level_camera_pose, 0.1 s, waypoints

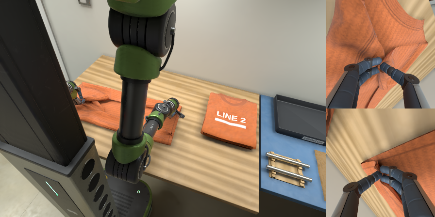R 103 808 758, 18 84 52, -58 51 -63, 0, tips 0 -5 142, 12 7 144, -12 6 144. L -410 786 800, 13 91 39, -13 -37 92, 0, tips 0 7 142, 12 -6 144, -12 -7 144. Base. Camera 843, 4 72 69, 100 -6 0
R526702440518584552442551437000t500500500i500500500m500500500 L397697450513591539487463592000t500500500i500500500m500500500 B500500500

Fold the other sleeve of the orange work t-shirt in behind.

R526702438518584551442551437001t500514493i500489494m500488495 L396698449512592537487465593000t500487493i500511495m500511495
